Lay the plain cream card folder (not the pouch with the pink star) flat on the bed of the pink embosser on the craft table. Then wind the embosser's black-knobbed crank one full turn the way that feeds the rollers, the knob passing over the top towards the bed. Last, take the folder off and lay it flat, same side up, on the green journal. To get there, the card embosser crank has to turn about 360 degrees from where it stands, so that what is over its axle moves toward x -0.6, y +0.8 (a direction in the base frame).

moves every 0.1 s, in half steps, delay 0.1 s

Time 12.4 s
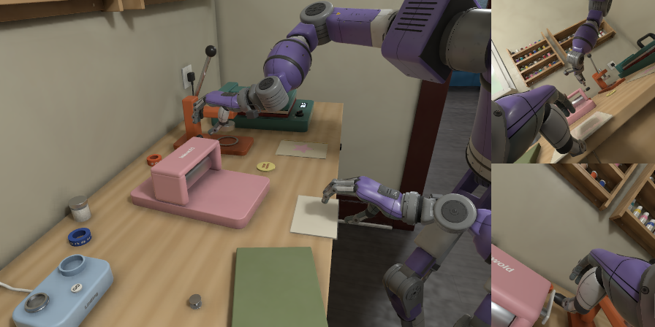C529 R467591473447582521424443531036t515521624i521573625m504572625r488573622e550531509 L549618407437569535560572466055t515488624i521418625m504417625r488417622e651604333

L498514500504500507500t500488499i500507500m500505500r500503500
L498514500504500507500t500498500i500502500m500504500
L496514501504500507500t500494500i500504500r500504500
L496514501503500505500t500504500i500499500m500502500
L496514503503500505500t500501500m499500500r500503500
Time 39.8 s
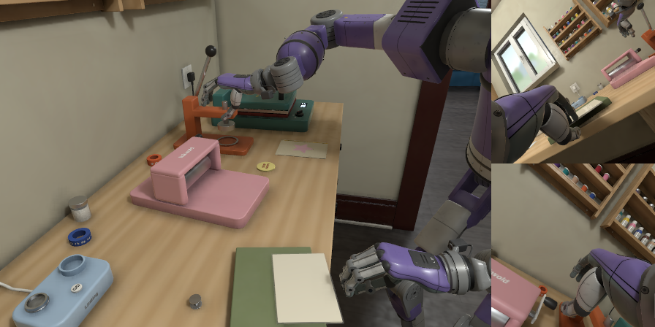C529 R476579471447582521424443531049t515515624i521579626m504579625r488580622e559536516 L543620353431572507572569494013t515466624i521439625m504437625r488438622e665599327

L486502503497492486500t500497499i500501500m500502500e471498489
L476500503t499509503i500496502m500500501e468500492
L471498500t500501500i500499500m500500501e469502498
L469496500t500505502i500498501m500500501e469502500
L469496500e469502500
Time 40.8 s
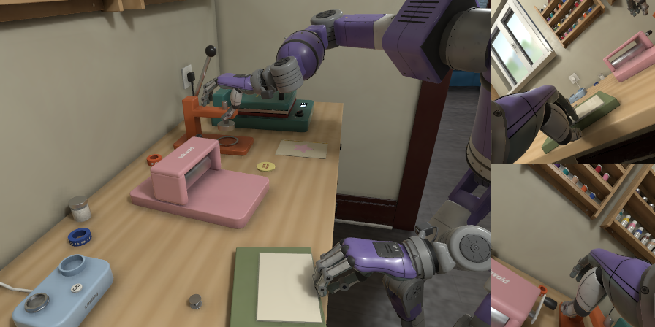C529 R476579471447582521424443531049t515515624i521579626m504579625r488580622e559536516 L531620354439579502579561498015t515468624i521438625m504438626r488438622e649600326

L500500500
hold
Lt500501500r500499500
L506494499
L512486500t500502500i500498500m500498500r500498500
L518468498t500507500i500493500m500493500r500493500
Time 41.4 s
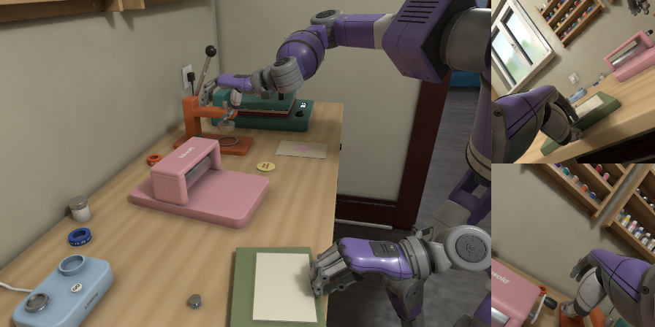C529 R476579471447582521424443531049t515515624i521579626m504579625r488580622e559536516 L531619354439579502579561498015t515469624i521438625m504438626r488437622e650599326

L522450500500500498500t500502500i500498500m500498500r500498500
L524430499501500496500t500506500i500494500m500494500r500494500
L524420499501500496500t500501500i500499500m500499500r500499500e493466456
L520416500499500496500t500507500i500493500m500493500r500493500e485464458
L518420500499500494500t500511500i500489500m500489500r500489500e482466463
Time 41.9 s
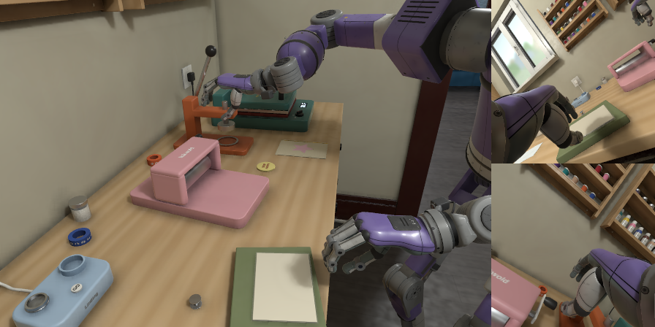C529 R476579471447582521424443531049t515515624i521579626m504579625r488580622e559536516 L536605354440580502580560498027t515474624i521432625m504432626r488431622e651594318

L516436501e484474473
L510462500t500507500
L504482499
Li500499500
hold
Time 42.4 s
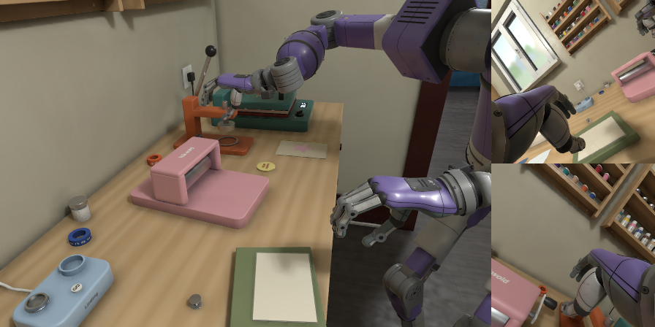C529 R476579471447582521424443531049t515515624i521579626m504579625r488580622e559536516 L540591354442582501582558498049t515485624i521421626m504421626r488420622e648588312

hold
L500500500
hold
hold
hold
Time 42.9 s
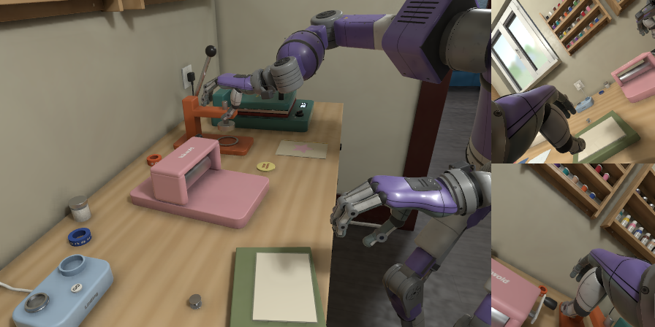C529 R476579471447582521424443531049t515515624i521579626m504579625r488580622e559536516 L540591354442582501582558498050t515486624i521421626m504421626r488420622e648588312

hold
hold
hold
hold
hold
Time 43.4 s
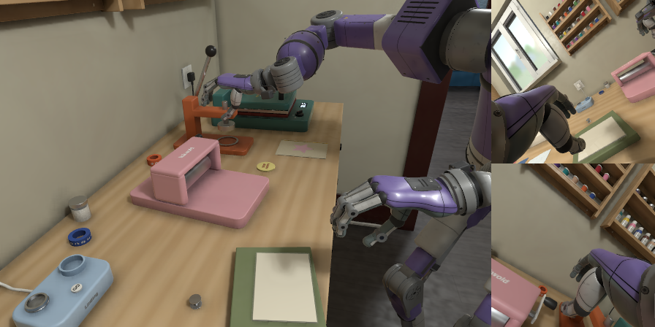C529 R476579471447582521424443531049t515515624i521579626m504579625r488580622e559536516 L540591354442582501582558498050t515486624i521421626m504421626r488420622e648588312

done
